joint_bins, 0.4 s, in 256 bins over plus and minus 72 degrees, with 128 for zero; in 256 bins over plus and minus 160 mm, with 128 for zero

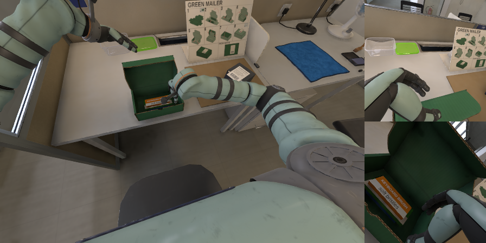R joints 58 45 -53 120 63 -108 105, 499 -102 107, 5 1 -100, 100 6 5, 52, tips 13 7 104, 17 71 105, 3 71 105. L joints 80 43 -46 82 104 -74 98, 611 14 272, -25 -77 -59, -92 -1 40, 36, tips 13 -15 104, 17 -64 105, 3 -63 105. Torso joints 202. Base. Head -16 53. Camera 153 -21 551, 42 -17 -89, -28 -96 5

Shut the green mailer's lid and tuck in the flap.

106 166 145 138 114 179 90 162 128 128 128 128 128 128 128 128 128 129 122 126 121 126 130 125 114 128 128 128 128 128 128 128 128 128 128 128 128 128 128 128
